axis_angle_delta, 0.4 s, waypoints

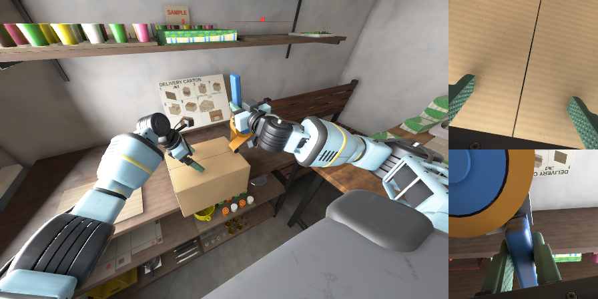R 595 -303 381, 100 -2 2, 3 99 -16, 22. L 594 -129 186, -1 -51 -86, -100 1 0, 109. Base. Head -27 40. Camera 160 -37 598, 68 -34 -64, -45 -89 0

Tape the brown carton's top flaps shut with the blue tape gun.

right position: 0.3 2.9 -0.4; rotation: -0.69 0.72 -0.06 0.3; gripper: 0.0
left position: 0.0 0.0 -0.8; rotation: 1.00 0.08 0.00 0.5; gripper: 11.0
base: 0.0 0.0 0.0
